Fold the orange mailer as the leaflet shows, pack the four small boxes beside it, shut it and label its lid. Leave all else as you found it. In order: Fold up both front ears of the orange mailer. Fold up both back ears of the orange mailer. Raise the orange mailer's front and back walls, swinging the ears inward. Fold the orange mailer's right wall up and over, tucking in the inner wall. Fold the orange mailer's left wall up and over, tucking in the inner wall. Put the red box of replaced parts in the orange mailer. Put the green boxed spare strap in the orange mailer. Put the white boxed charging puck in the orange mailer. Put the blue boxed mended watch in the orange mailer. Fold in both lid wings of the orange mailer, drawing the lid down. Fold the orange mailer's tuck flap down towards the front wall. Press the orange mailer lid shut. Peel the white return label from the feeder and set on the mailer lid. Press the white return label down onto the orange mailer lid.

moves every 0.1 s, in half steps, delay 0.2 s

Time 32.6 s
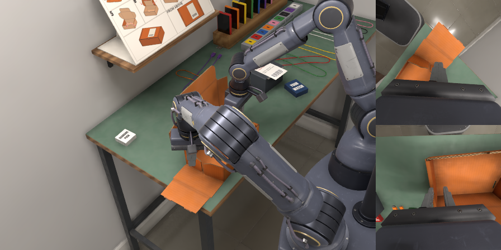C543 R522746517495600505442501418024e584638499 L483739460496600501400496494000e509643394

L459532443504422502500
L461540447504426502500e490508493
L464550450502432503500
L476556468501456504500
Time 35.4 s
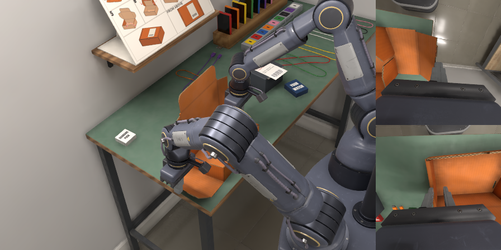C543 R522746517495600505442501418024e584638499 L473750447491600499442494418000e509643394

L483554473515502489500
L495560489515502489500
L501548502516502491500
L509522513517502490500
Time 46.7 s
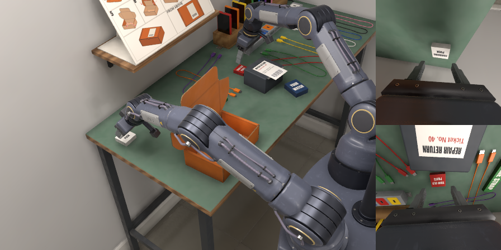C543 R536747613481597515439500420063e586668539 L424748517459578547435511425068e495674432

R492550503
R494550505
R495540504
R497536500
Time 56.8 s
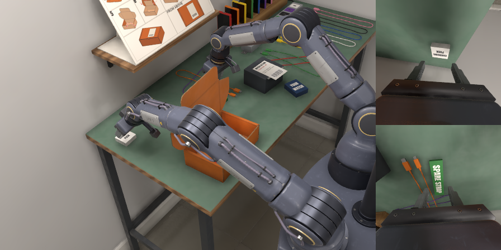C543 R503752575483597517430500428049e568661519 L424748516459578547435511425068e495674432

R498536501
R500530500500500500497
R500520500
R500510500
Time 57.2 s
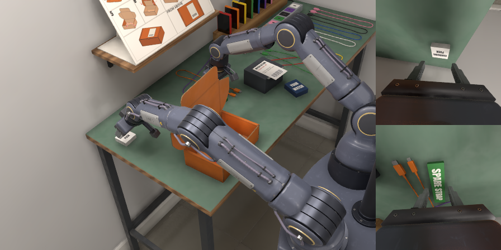C543 R502760576483597517430500428049e565664521 L424748517459578547435511425068e495674432

R502502499
R503500498501500502497
R503500498
R502500499500500500497
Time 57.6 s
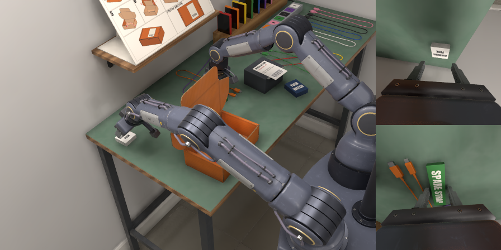C543 R502762576483597517430500428043e565666521 L424748517459578547435511425068e495674432

hold
R502500499500500500497
R502498499
R502498499500500500497
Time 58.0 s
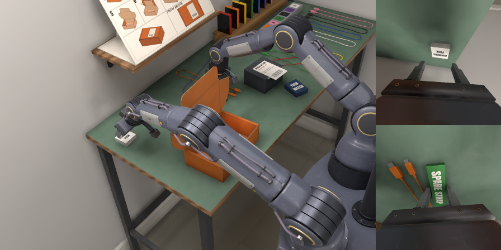C543 R502762576483597517430500428037e565666521 L424748517459578547435511425068e495674432

hold
R502492499500500500497
R503464498
R508432494500496500500
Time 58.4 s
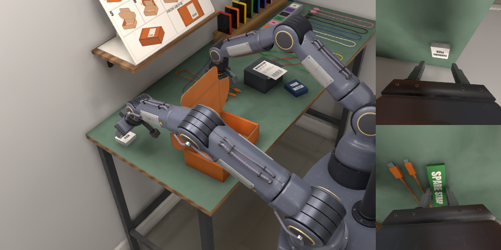C543 R502762576483597517430500428035e565666521 L424748517459578547435511425068e495674432

R537416480500480500500
R570422464500464500500
R593436455500454500500
R603448447500448500500
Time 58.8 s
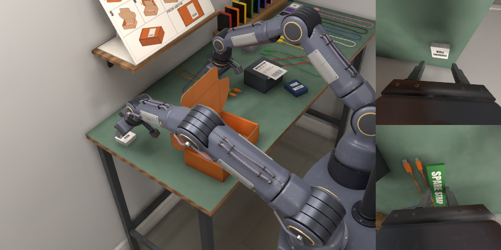C543 R507750573481597515437500422035e570659520 L424748517459578547435511425068e495674432

R608454444500444500500
R609456443499444498500
R605456441499444498500
R598458434499440498500
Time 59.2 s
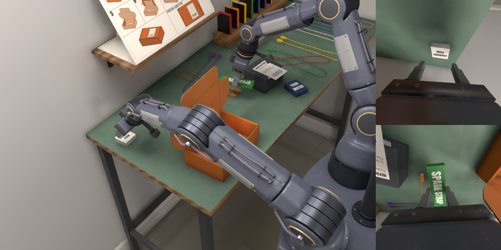C543 R530738562476597507474500403035e598641516 L424748517459578547435511425068e495674432

R557468412500436500500
R504480393500436500500
R465492380500438497500
R447496380500442497500
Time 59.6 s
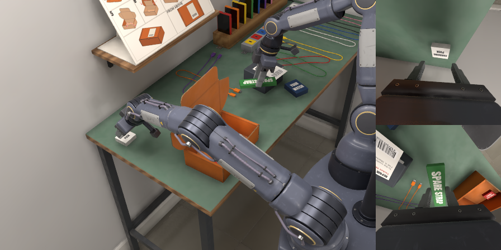C543 R543731548475597498511501401035e613636511 L424748517459578547435511425068e495674432

R441500382499444498500
R442500386498446501500
R442500386498446501500
R446504388500448500500
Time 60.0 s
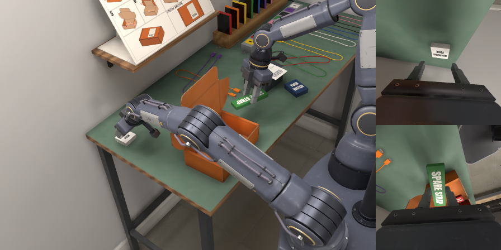C543 R532731524479597488551501414035e611635510 L424748517459578547435511425068e495674433

R451528399500452500500e429514497
R460560421500462500500
R477590455500478500500
R493604483
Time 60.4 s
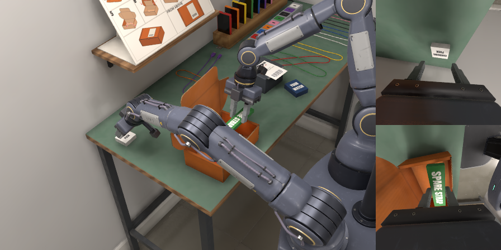C543 R521735502485597482578500437035e599637510 L424748516459578547435511425068e495674432

R503592500
R504570502
R503550500
R502538499500500500509
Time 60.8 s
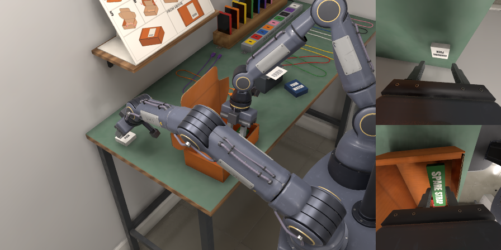C543 R519754498486597481582500443035e586643512 L424748517459578547435511425068e495674432

R502524499
R501510502
hold
hold
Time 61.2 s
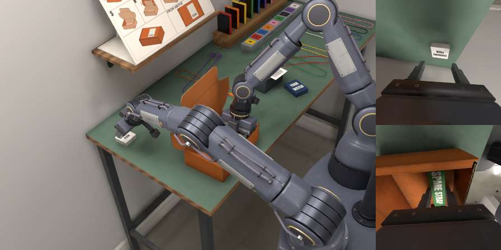C543 R519762499486597481582500443035e581647514 L424748516459578547435511425068e495674432

hold
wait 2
L495518506
L488538514
R502500499 L486546515
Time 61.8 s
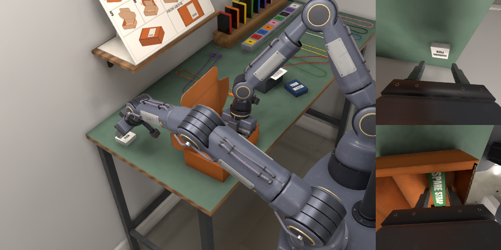C543 R519762499486597481582500442044e581647514 L423749517459578547435511425068e494675433

L487538512
L493530508
L498526504500500500497
L501518502
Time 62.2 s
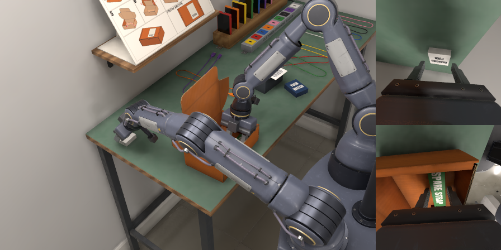C543 R519762499486597481582500442044e581647514 L420757520460579547435511425068e493683436

L500510500
hold
L502500499500500500497
L503500498
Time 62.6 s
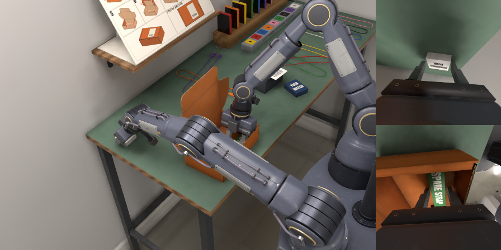C543 R519762499486597481582500442044e581647514 L420761520460579547435511425065e492686437

L503500498500500500497
L502500499
L502498499500500500497
hold
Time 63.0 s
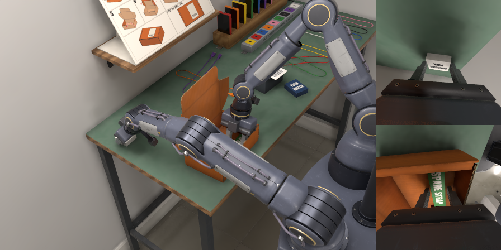C543 R519762499486597481582500442044e581647514 L420761520460579547435511425059e492687437

L502498499500500500497
hold
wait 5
R502464499 L504464495
R502424499500500500527 L506430488
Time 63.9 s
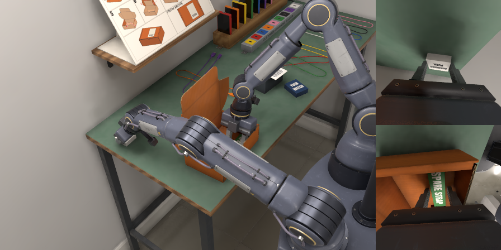C543 R519762499486597481582500442044e581647514 L420761520460579547435511425055e492687437

R500388497 L517398475
R506382501500504500500 L529394462
R526396528500524500500 L536388451e523406444
R551430557498544501500 L541394448
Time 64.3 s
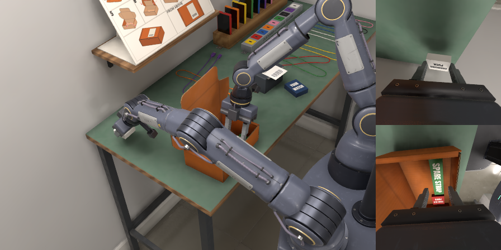C543 R519742499486597481581500442064e592640511 L423744516460579547435511425055e495672431

R572470581498562501500 L543396447
R584502595500574500500 L544396445
R589518601500578500500 L546400441
R589520601501578502500 L552406440
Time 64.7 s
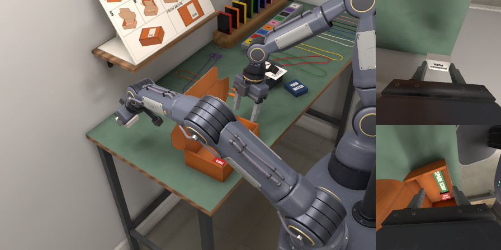C543 R530733511480597486557500418071e606635508 L430725506460579547435511425055e500658422

R590520603501578502500 L565422433
R590518600500576500500 L577442426
R591518602500578500500 L588462424
R590518600502576499500 L592478423
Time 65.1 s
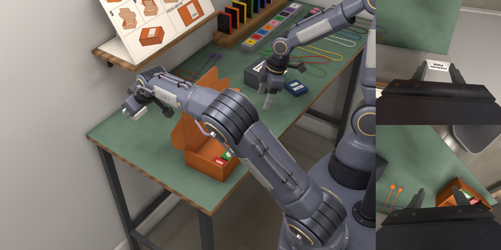C543 R548738533475597499504500400071e618633506 L442707493459579547435511425055e511644407

R590518600503576500500 L596490425
R590518600503576500500 L599496425498500501500
R590518600500576500500 L601502431
R591518597500576500500 L607514440497498500500
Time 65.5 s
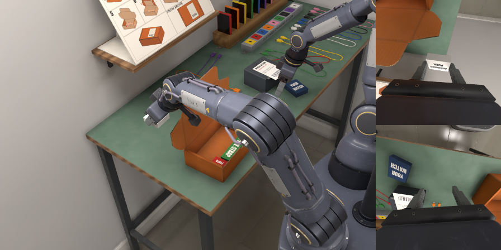C543 R567742554478597513451500413071e623633505 L461703478459578547435511425055e525634390

R575514579501562502500 L602534470496496501500
R554510557503546500500 L595552505494494502500
R531506532502524499500 L578568542495494504500
L557574568497494502500
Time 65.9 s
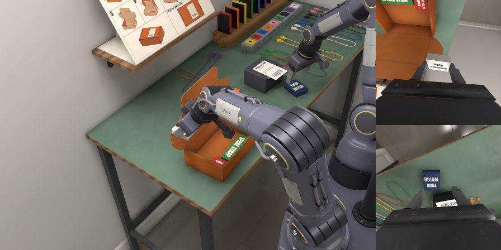C543 R585745573486596522414500449071e619635510 L485709469457579544437508423055e537631377

R502500499500500500500 L546580580496496501500
L539582581497496502500
L527594564498496501500
L515606548e492528625
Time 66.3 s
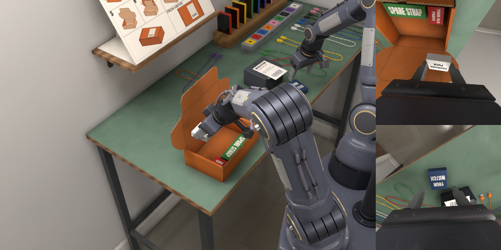C543 R586746575488597523412500452071e619635511 L494723483454580540439504421055e534631393

L498610528500498500500e491536613
L489606515e489542600
L488588507
L490562503
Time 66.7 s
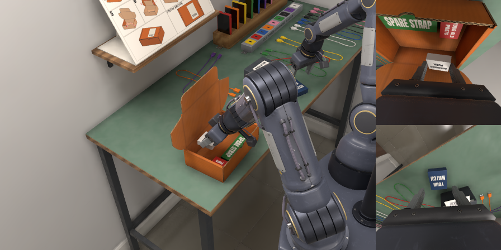C543 R586746575487597523412500452071e619635510 L496748492453580538440503420055e531638424

R500496497 L491546501
L493538500501500502508
L497522500
L499510498
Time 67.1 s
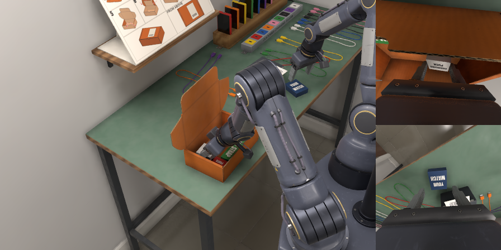C543 R586746575487597523412500452071e619635510 L494759493453579538440503420055e527644433

hold
hold
hold
hold
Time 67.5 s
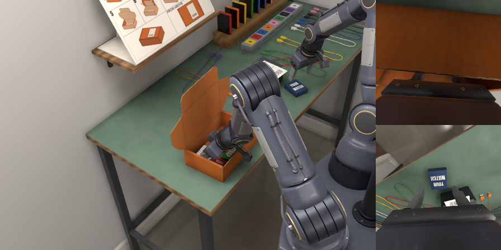C543 R586746575487597523412500452071e619635510 L493761494452579539440503420055e526646434

hold
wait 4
R498498497
hold
hold
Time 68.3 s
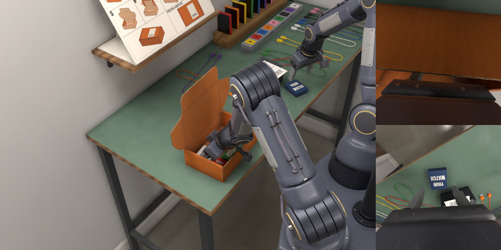C543 R586746575487597523412500452071e619635510 L493761494452579538440503420063e526646434

hold
R498522501 L507462492502500499497
R498544507 L512422489
R498550507 L517386485500500500500
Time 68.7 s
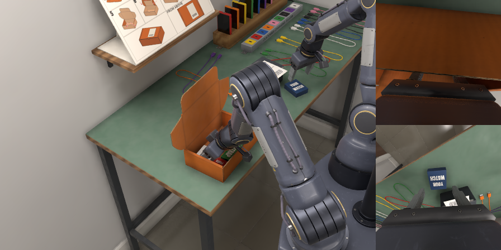C543 R586746575487596523412500452071e619635510 L493760493452579538440503420063e526646434

R498542507 L519378481497504500500
R497534502 L509400461492520499497e488466378
R498526501 L492436441483538497500e457486373
R499518498500500500497 L479460431482548499500e453500378
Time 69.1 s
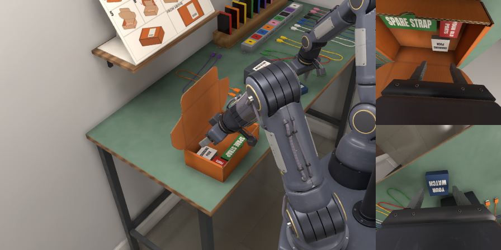C543 R585756577487597523412500452071e614639517 L497738491454580539438503422057e533635418

R499510498 L479478431482552499500e462506397
R502504499 L478492432482552499500e470510415
R502502499 L477500430479552498500
R502502499500500500497 L475500429477554499497
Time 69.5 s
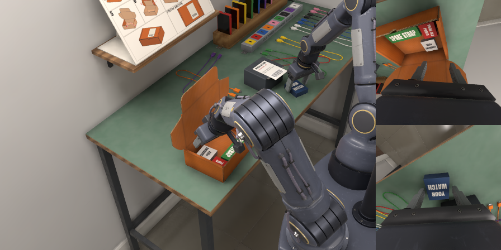C543 R585760577487597523412500452068e612641520 L493731476471586542414495450057e524634389

L475500429479556498500
R502500499500500500497 L468496429479562498500
L456492436474570499500
R500500497502500499497 L441484454472576498500
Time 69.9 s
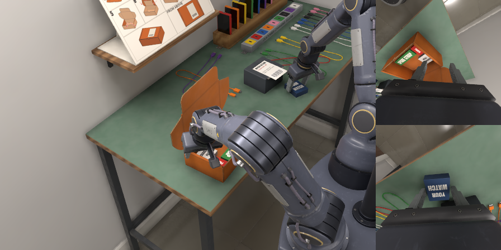C543 R585760577488597522412500452062e612641521 L488731463485592537402491483057e522636380

L425476483469580498500
R499500498500500500497 L422472502472574498500
L435474510477558499500
L458482506484538499500
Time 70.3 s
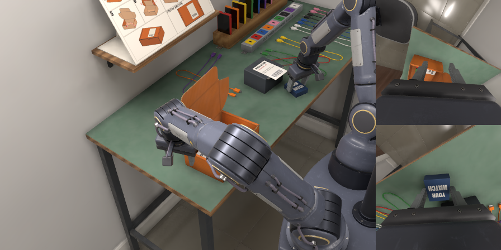C543 R585761577488597523412501452058e611641521 L472726456505598519410496543054e509644382

L480490503
hold
hold
hold
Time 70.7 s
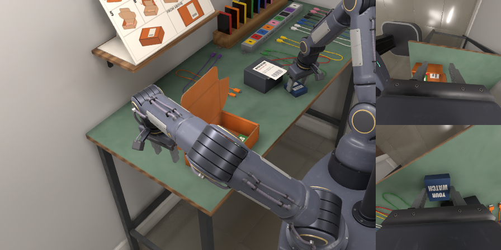C543 R585761577488597523412500452058e611641520 L467724457508599511418500558054e503648386

L502498499500500500500
R503498498
R509478486
R518452470
R511426450501498502500
R496416436 L500500497
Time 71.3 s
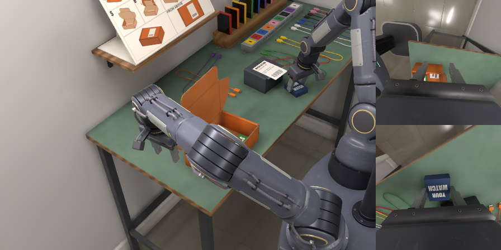C543 R585759576488597523412500452058e612640519 L467724458508599511418500557054e503648386

R464428427500494500500
R435452424499488498500
R415470424499484498500
R407478427500484500500
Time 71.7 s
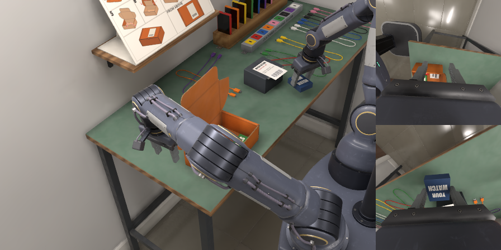C543 R582743562487596523414500449058e624632503 L467724457508599511418500557054e503648386

R406484425500484500500
R406484425498484501500
R406484425498484501500
R404482426500484500500
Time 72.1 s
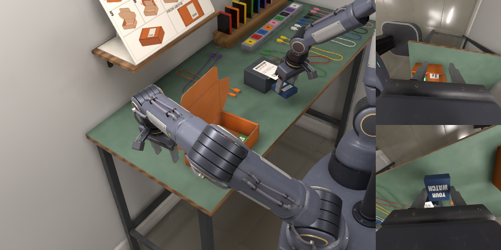C543 R565740549485597521419501441058e622632502 L467724457508599511418500557054e503648387

R403482425501484502500
R404482426500484503500e442500485
R407484427498482501500
R406484425500482500500
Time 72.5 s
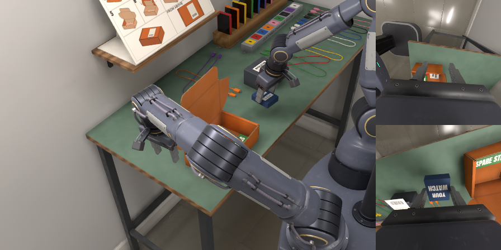C543 R543736532482597519427501431058e610631500 L467724457508599511418500557054e503648386

R408484428500484500500 L502498499
R405484428498484501500
R418512441498486501500
R429546453501488502500
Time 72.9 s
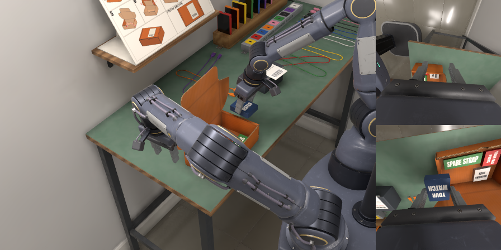C543 R526733519481597517435501424058e600632497 L467724457508599511418500557054e503648386

R451580476
R473594497
R491586509498500501500
R499564508
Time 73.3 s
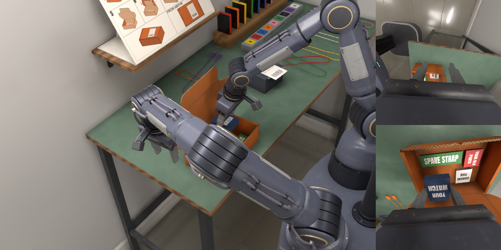C543 R510744509480597516442501419058e580638494 L466724457508599511418500557054e503648386

R499544506
R499538506501500502508
R500524503
R501512502
